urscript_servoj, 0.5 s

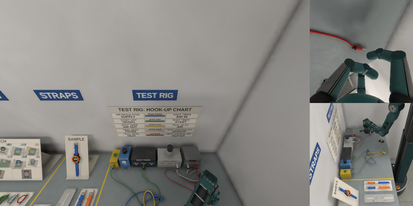R joints 46 12 87 2 -100 80, 291 -335 846, -35 -50 -79, -46 -65 61, 34, tips 0 30 106, 20 11 136, -20 11 136. Torso joints 753. Base. Head 0 33. Camera 119 0 1668, 84 0 -55, 0 -100 0
servoj([0.7974, 0.2172, 1.5253, 0.0426, -1.7481, 1.3979])
rq_move(197)
set_thumb([0.000, 0.030, 0.106])
set_index([0.020, 0.011, 0.136])
set_middle([-0.020, 0.011, 0.136])
set_torso([0.753])
set_base([0.000, 0.000, 0.0000])
set_head([-0.0008, 0.5787])

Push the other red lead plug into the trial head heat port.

servoj([0.9697, 0.2803, 1.3432, 0.3168, -1.7457, 1.2303])
set_index([0.020, 0.012, 0.136])
set_base([0.000, 0.000, -0.0001])
